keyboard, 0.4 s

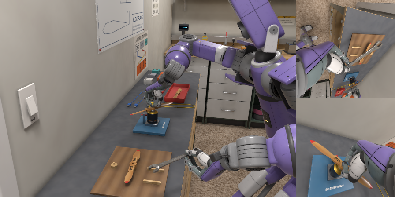R 26 479 1180, -1 100 -1, -72 0 69, 2, tips 17 34 106, 19 58 108, 7 45 63, -10 43 56. L 123 433 692, -53 0 84, 0 -100 0, 0, tips 16 -40 124, 24 -54 125, 6 -53 124, -10 -38 58. Base. Camera 583, 0 35 94, 100 -1 0

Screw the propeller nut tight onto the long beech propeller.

R> d2 s1 e37 x2 thumb 1 0 0
